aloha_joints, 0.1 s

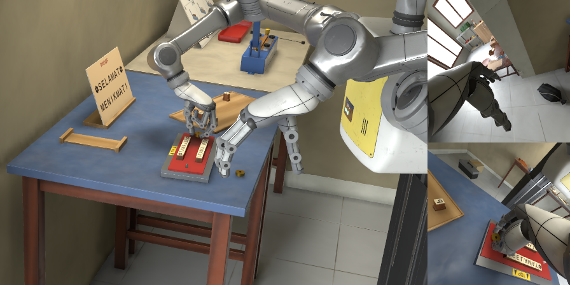R joints 59 83 -85 94 -62 87 39, 413 -417 43, 0 0 -100, -91 41 0, 16, tips 16 34 134, 26 67 136, 6 64 134, -11 47 60. L joints 34 134 -27 144 94 -40 53, 446 399 333, 0 0 -100, -100 0 0, 104, tips 9 10 133, 25 -112 135, 6 -113 135, -11 -113 131. Torso joints 680. Base. Camera 723 1407 815, -18 -90 -40, -98 15 9
[0.588, 2.334, -0.472, 2.510, 1.638, -0.700, 0.925, 1.00, 0.009, 0.010, 0.133, 0.025, -0.112, 0.135, 0.006, -0.113, 0.135, -0.011, -0.113, 0.131, 1.034, 1.454, -1.492, 1.638, -1.074, 1.524, 0.679, 0.15, 0.016, 0.034, 0.134, 0.026, 0.067, 0.136, 0.006, 0.064, 0.134, -0.011, 0.047, 0.060, 0.680, 0.000, 0.000, 0.000]

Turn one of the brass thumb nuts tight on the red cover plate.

[0.588, 2.335, -0.475, 2.512, 1.636, -0.698, 0.927, 1.00, 0.009, 0.010, 0.133, 0.025, -0.112, 0.135, 0.006, -0.113, 0.135, -0.011, -0.113, 0.131, 0.929, 1.559, -1.465, 1.664, -0.875, 1.290, 0.948, 0.00, 0.016, 0.051, 0.129, 0.024, 0.059, 0.133, 0.006, 0.061, 0.133, -0.011, 0.046, 0.061, 0.680, 0.000, 0.000, 0.000]
